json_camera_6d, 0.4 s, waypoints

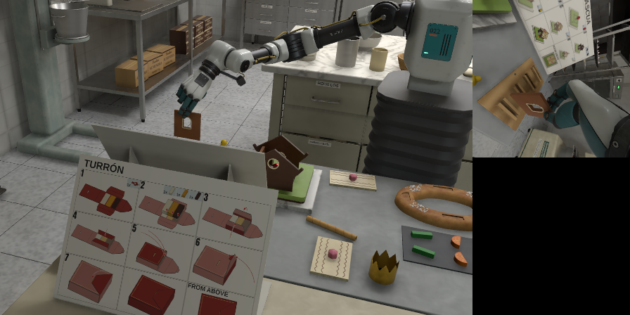R -166 -144 1528, -55 68 48, -22 43 -87, 3, tips 15 37 125, 23 55 125, 6 54 125, -10 42 56, -22 41 51. Base. Camera 730, 5 -89 -46
{"arm": {"position": [-0.166, -0.144, 1.528], "rotation": [0.802, 0.592, 0.087, -0.223, 0.430, -0.875], "gripper": 0.003, "thumb": [0.015, 0.037, 0.125], "index": [0.023, 0.055, 0.125], "middle": [0.006, 0.054, 0.125], "ring": [-0.010, 0.042, 0.056], "little": [-0.022, 0.041, 0.051]}, "base": [0.000, 0.000, 0.000]}

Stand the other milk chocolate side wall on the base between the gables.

{"arm": {"position": [-0.089, -0.188, 1.414], "rotation": [0.810, 0.440, 0.387, 0.171, 0.454, -0.874], "gripper": 0.000, "thumb": [0.017, 0.052, 0.120], "index": [0.022, 0.048, 0.123], "middle": [0.006, 0.046, 0.122], "ring": [-0.011, 0.042, 0.056], "little": [-0.021, 0.041, 0.051]}, "base": [0.000, 0.000, 0.000]}
